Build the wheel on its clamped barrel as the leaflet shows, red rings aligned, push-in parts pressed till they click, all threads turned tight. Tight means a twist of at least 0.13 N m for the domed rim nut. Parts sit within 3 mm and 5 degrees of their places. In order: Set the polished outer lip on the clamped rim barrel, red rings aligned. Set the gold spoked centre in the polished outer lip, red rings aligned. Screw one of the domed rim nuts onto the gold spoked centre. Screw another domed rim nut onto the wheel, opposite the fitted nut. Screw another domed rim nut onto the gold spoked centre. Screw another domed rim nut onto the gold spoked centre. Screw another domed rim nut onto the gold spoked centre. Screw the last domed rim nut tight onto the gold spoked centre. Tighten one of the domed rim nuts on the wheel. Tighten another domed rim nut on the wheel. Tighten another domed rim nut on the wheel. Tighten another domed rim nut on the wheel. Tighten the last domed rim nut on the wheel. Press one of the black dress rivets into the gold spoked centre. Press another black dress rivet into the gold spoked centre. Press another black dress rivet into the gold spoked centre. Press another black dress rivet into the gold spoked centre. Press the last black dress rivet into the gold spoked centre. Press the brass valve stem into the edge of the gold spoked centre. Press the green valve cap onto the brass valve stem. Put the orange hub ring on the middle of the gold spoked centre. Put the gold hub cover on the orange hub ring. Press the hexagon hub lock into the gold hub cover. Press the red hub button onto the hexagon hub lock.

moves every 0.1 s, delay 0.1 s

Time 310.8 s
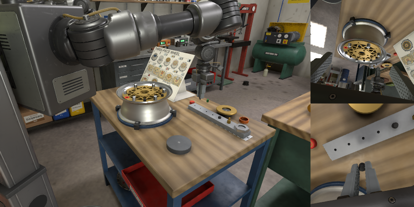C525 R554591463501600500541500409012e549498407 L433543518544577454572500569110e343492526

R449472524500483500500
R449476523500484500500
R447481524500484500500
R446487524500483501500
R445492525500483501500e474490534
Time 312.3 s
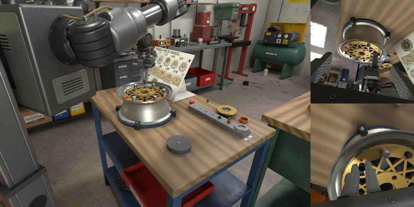C525 R483581496500600500593500463012e515490449 L433543519544577454572500569110e343492526

hold
hold
hold
R500502500e498498501
R501505500
R501510500
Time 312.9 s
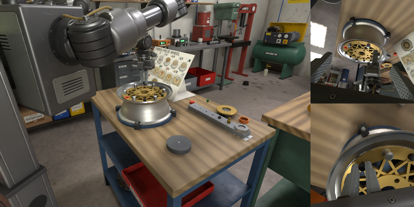C525 R483583497500600500593500464012e515491449 L433543519544577454572500569110e343492526

R500513500
R500513500
R500511500
hold
hold
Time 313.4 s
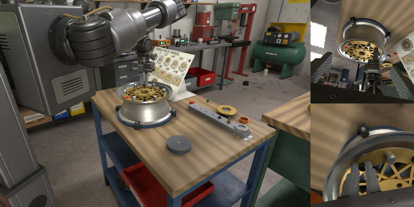C525 R483587496500600501593500463012e515493450 L433543518544577454572500569110e343492526

hold
hold
R500510500
R500507500
R500503500
R500499500
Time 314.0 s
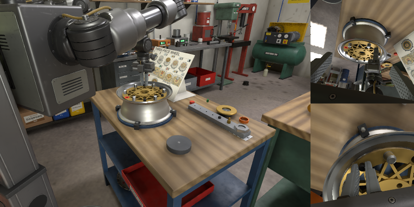C525 R483587496501600501593500464012e515493450 L433543518544577454572500569110e343492526

R500498500
hold
hold
hold
hold
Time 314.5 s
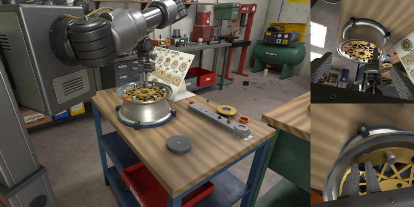C525 R483587496500600500593500464012e515493450 L433543519544577454572500569110e343492526

R500499500500500500510
R500500500
hold
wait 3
R500499500
R500497500
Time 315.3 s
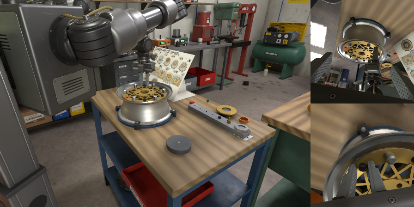C525 R483587497500600500593500464022e515493450 L433543519544577454572500569110e343492526

R500493500
R501488498
R507483495
R515480492500500500506
R527482486
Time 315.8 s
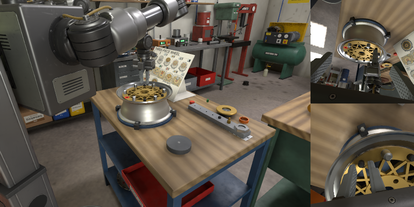C525 R484583496500600500593500464022e516490448 L433543519544577454572500569110e343492526

R537487480500499500500
R546494476
R550499474500498500500e531495466
R552501473
R551501472499499500500
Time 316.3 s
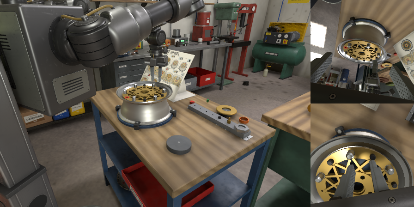C525 R500577488500600500593500465028e529486435 L433543518544577454572500569110e343492526

R552502472499499500500
R551503473
R551508473500499500500
R550511474500499500500
R549516474500498499500e516508472
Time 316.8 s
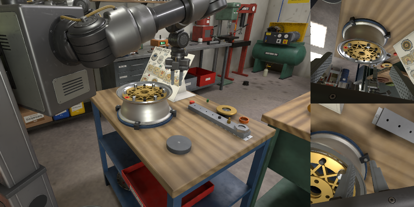C525 R525578474500600500594500467028e542488417 L433543518544577454572500569110e343492526

R548519474e514509474
R547520475500499500500e514513474
R547521475500499500500e514521476
R548522474e513522476
R547523475500499499500e510520480
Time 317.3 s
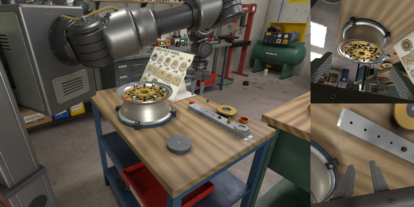C525 R549587462499600500595501469028e549494404 L433543519544577454572500569110e343492526

R546523476500499499500e508521484
R541523478e506521488
R533523482500499500500
R524522487
R513517494e502515498
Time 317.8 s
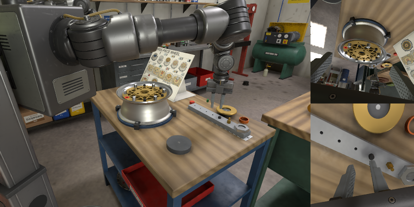C525 R573599449500600500596500471028e553504397 L433543518544577454572500569110e343492526

R505512498e502513498
R501506500
hold
hold
hold
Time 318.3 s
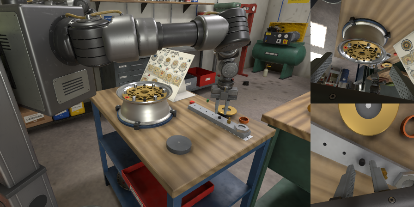C525 R576605447500600500596500471028e553509397 L433543518544577454572500569110e343492526

R500505499
R500510499
R499514500
R499513501
R500509500
hold
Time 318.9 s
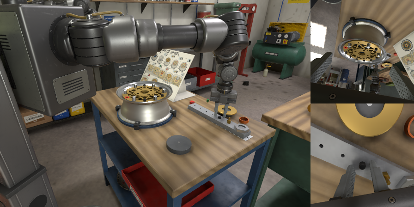C525 R576609447500600500596500471028e553512398 L433543518544577454572500569110e343492526

R500500500
R500499500500500500472
hold
hold
hold
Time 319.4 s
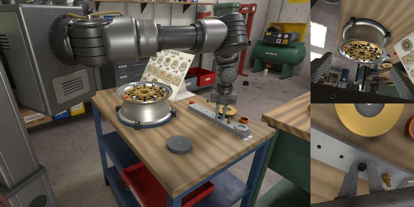C525 R576610447500600500596500471013e553512398 L433543518544577454572500569110e343492526

hold
hold
R499494500
R498487501500499500500
R493477502500498500500
R485470504500496500500
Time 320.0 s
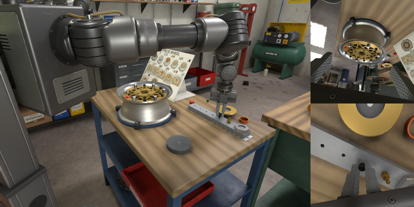C525 R576607447500600500596500472012e553511397 L433543518544577454572500569110e343492526

R473466508500493500500
R463467511500491500500
R454469514500488500500
R449472516500487500500
R447473517500486501500e493479515
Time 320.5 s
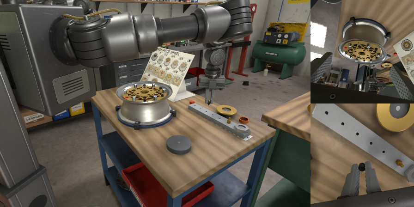C525 R560591452501600501599499486012e553502395 L433543518544577454572500569110e343492526

R446474517499486501500e490473520
R446474517499486501500e488473523
R445476517499487500500e487478525
R445479516500487500500e486483526
R443483518500486501500e482479530
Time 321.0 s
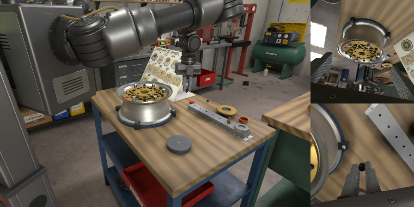C525 R533579461501600500600499509012e549491404 L433543518544577454572500569110e343492526

R444489517500486501500e478478533
R443493518500486501500e476482536
R441497517500487501500
R441498518500487501500
R442500518500487500500
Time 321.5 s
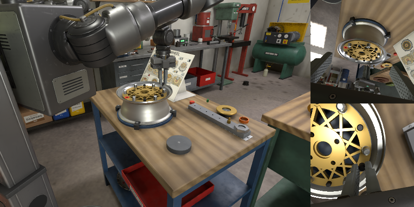C525 R508575468500600500595500530012e538483420 L433543518544577454572500569110e343492526

R441500518500486500500
R441500518500486500500e462496540
R442500518500486500500e460496537
R446504517500487501500e461500534
R452509515500489501500
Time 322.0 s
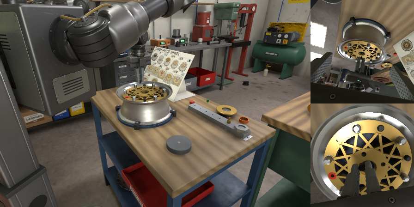C525 R476575478501600500585500553012e521481440 L433543518544577454572500569110e343492526

R464514511500492501500
R476518507501494500500
R489516504501497500500
R496513501
R500507500
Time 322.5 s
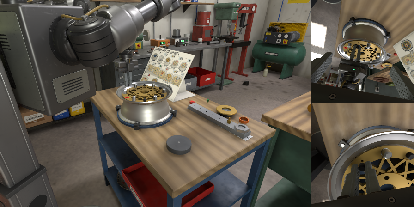C525 R463582483500600500578500562012e509485452 L433543519544577454572500569110e343492526

hold
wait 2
R500502500
R500505500
R500510499
R500513500
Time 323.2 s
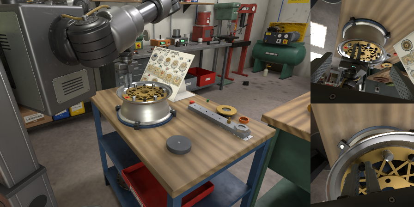C525 R463584483500600500578500562012e509488452 L433543518544577454572500569110e343492526

R500513500
R500510500
R500510500
hold
hold
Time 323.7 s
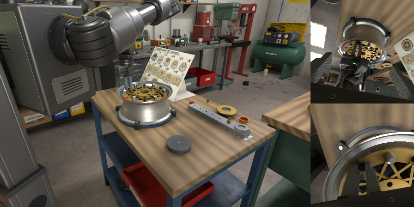C525 R463587483500600501578499562012e509490453 L433543518544577454572500569110e343492526

R500505500
R500500500
R500498500
R500497500
hold
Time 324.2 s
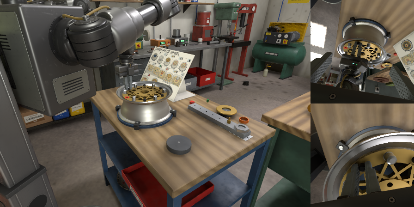C525 R463587483500600500578500562012e509490453 L433543518544577454572500569110e343492526

hold
R500498500500500500510
R500500500
hold
hold
hold
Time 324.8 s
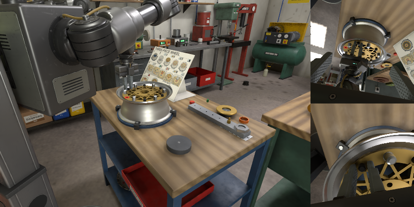C525 R463587483500600500578500562022e509490453 L433543518544577454572500569110e343492526

R500500499
R500499499
R500497499
R500493500
R502488499
R509482497
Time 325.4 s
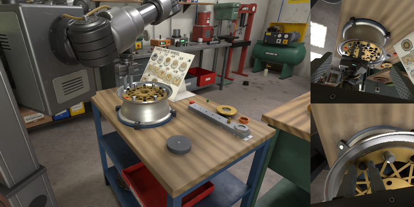C525 R463585483500600500578500562022e509489453 L433543518544577454572500569110e343492526

R518479493
R531482488500499500500
R543488483e532489471
R552495480500499500500e538492465
R556498478500499500500
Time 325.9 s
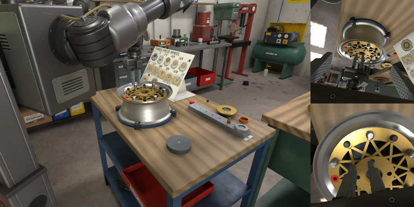C525 R476577477500600500578500563022e518483444 L433543518544577454572500569110e343492526

R558500478
R558501478500499500500
R558501478500499500500
R558501477e529502456
R558502477499499499500
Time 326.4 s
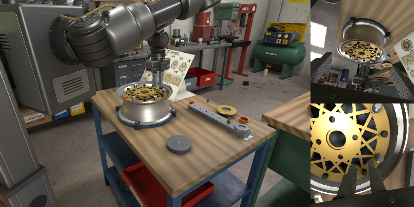C525 R502577468500600501577500564022e537483423 L433543519544577454572500569110e343492526

R558503478
R557506478500498500500
R556510479
R555514479
R555517478500499499500e511511472
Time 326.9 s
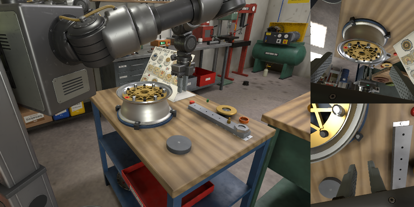C525 R533580456499600500575500566022e548487403 L433543518544577454572500569110e343492526

R556519479e510515475
R555519480500499499500e510521477
R555519479
R554519479500499499500
R554520479e505519489
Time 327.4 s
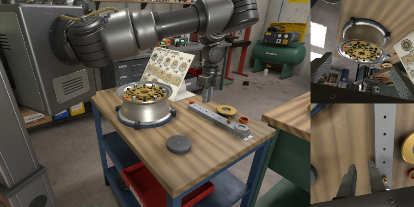C525 R560590445500600500574500567022e553496390 L433543519544577454572500569110e343492526

R551520480500498500500e504520493
R543519484e503520497
R534518488e502518500
R521515493500500499500
R511511496
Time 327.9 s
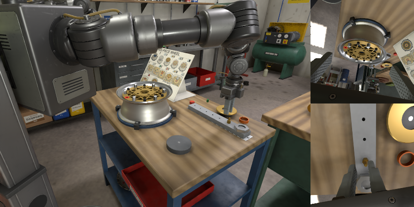C525 R582599437499600500573501569022e555505387 L433543518544577454572500569110e343492526

R503505499
hold
hold
hold
R500506501
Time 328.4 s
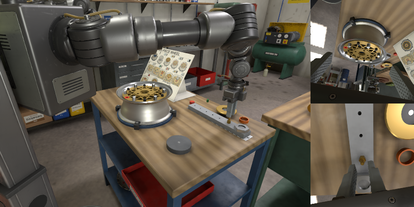C525 R583601436500600500573500569022e555507388 L433543518544577454572500569110e343492526

R499511501
R499515500
R500514500
R500510500
hold
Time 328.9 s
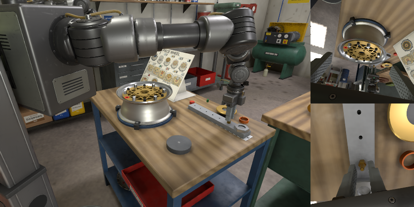C525 R583607436500600500573500569022e555510389 L433543518544577454572500569110e343492526

hold
R500499500500500500478
hold
hold
hold
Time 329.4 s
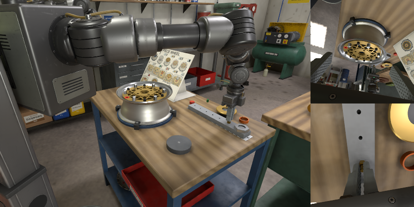C525 R583607436500600500573500569006e555510389 L433543518544577454572500569110e343492526

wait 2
R499494500
R499487500
R496476500
R492468501
R481464503
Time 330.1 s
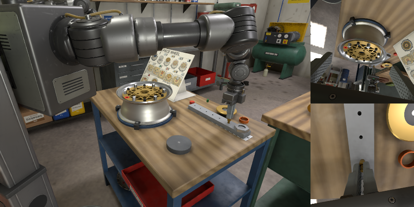C525 R583603436500600500573500569006e555508388 L433543519544577454572500569110e343492526

R470466505
R459471507
R452475509
R447479510e498486499
R445480510e496480505
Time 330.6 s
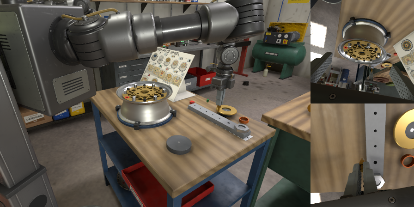C525 R568587439500600500573500569006e555500383 L433543518544577454572500569110e343492526

R445480509e495479509
R445479509e495482512
R445480510e492477518
R445481510e490475522
R444481510e489477524
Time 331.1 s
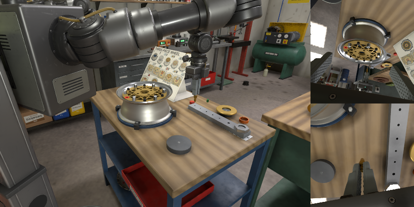C525 R541577444500600500573500569006e553491387 L433543518544577454572500569110e343492526

R444482510e489482526
R444486510e486482531
R443489510e484484535
R442494510e481487540
R441497511e478489543
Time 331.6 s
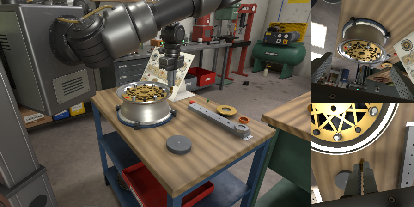C525 R514569449500600500573500569006e546481401 L433543518544577454572500569110e343492526

R441499511e474490546
R440499511e470490547
R442500510e467491546
R443501510
R447505509
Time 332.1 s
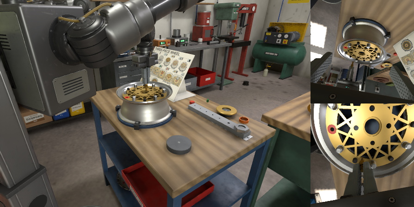C525 R486569454500600500573500569006e533475424 L433543519544577454572500569110e343492526

R453509508
R466515506
R477517504
R489517501
R497512500
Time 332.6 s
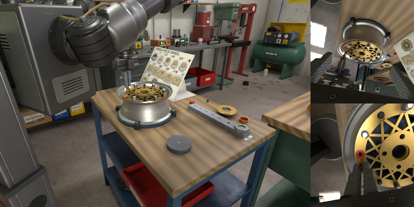C525 R465574458500600499573500569006e518478442 L433543519544577454572500569110e343492526

R500507500
hold
hold
hold
R500501500
R501504500
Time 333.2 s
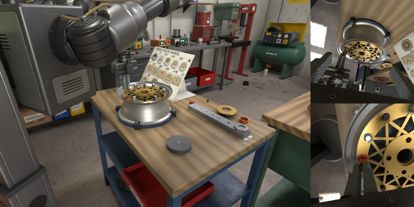C525 R464577458500600500573500569006e517481444 L433543518544577454572500569110e343492526

R501509499
R500512499
R500511500
R500508500
R500505500
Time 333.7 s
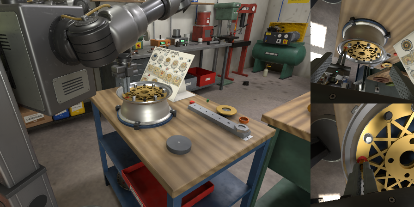C525 R464581458500600500573500569006e517484445 L433543518544577454572500569110e343492526

hold
hold
hold
R500502500
R500505500
R500509500e497504503
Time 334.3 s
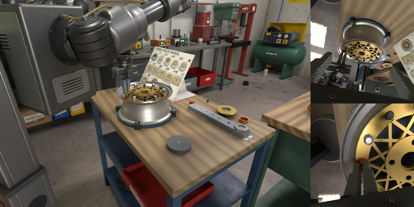C525 R464583458500600500573500569006e517486446 L433543518544577454572500569110e343492526

R500510499
R500513499
R500514499
hold
R500513500
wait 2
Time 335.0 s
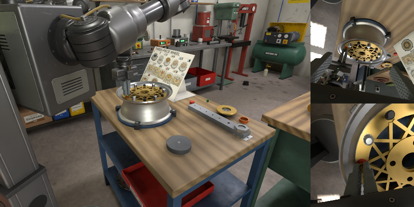C525 R464584458500600500573500569006e517486446 L433543518544577454572500569110e343492526

R500507500
R500501500
R500499500
R499498500
hold
R499497500
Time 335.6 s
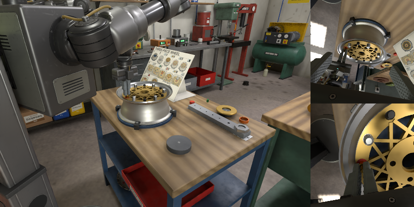C525 R464584458500600500573500569006e517486446 L433543519544577454572500569110e343492526

hold
hold
R499499500500500500511
hold
R500501499
hold
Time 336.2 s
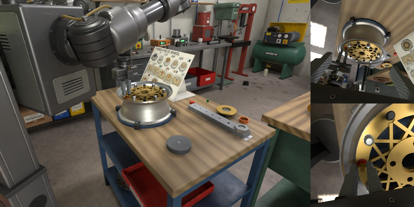C525 R464584458500600500573500569017e517486446 L433543518544577454572500569110e343492526

R501501500
hold
R500499500
R500497499
R500492499
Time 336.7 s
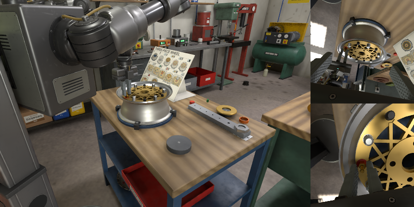C525 R464584458500600500573500569017e517486446 L433543518544577454572500569110e343492526

R501487500
R507482503501502500500
R514479506501505501511
R527481512502511501500
R538488517502515502500
